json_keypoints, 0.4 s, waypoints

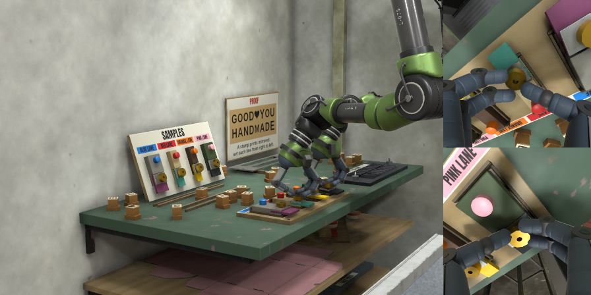R 323 8 32, -3 -4 -100, -58 -82 5, 12, tips 0 -15 127, 12 10 128, -12 19 131. L 324 188 36, -2 -4 -100, 66 75 -4, 9, tips 0 13 125, 12 -19 131, -12 -9 128. Base. Camera -468 1648 435, 57 -81 -16, -82 -58 -1
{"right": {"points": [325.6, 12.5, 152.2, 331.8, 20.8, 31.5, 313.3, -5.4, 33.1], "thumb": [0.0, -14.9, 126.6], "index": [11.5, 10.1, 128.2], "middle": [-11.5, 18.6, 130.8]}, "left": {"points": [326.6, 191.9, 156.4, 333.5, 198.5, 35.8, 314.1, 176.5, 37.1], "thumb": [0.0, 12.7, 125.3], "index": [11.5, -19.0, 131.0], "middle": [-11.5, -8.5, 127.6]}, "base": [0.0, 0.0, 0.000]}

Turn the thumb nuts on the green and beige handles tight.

{"right": {"points": [323.4, 14.7, 154.0, 331.0, 25.1, 33.3, 309.7, -5.1, 35.0], "thumb": [0.0, -17.9, 127.1], "index": [11.5, 12.9, 128.4], "middle": [-11.5, 21.5, 131.0]}, "left": {"points": [324.9, 192.9, 151.2, 333.3, 201.5, 30.5, 310.8, 175.9, 32.0], "thumb": [0.0, 15.8, 125.2], "index": [11.5, -21.8, 131.0], "middle": [-11.5, -11.6, 127.5]}, "base": [-0.1, 0.0, 0.000]}
